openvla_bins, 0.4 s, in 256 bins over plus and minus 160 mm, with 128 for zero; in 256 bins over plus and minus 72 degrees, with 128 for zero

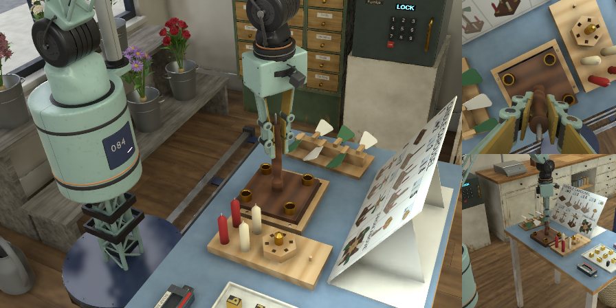R 109 -22 1147, 7 81 58, -88 32 -35, 24. Camera 1666, -7 -81 -58

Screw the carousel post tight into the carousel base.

128 128 128 132 178 163 21
